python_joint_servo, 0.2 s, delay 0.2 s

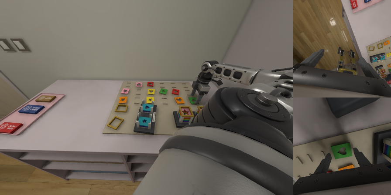R joints 98 120 -107 90 -91 79 -68, 167 -639 902, 4 3 -100, -62 79 0, 70. L joints 144 13 -134 40 -38 115 -162, 481 207 1340, 0 0 -100, 0 -100 0, 110. Torso joints 431. Base. Head -50 40. Camera 95 -65 1314, 49 -59 -64, -77 -64 0
right.servo_j([1.703, 2.091, -1.860, 1.567, -1.589, 1.375, -1.183])
right.gripper.move(0.070)
left.servo_j([2.506, 0.224, -2.332, 0.697, -0.656, 2.006, -2.823])
left.gripper.move(0.110)
torso.move(0.431)
base.move(0.000, 0.000, 0.000)
head.move(-0.872, 0.700)

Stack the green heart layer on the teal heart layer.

right.servo_j([1.703, 2.080, -1.906, 1.555, -1.585, 1.328, -1.184])
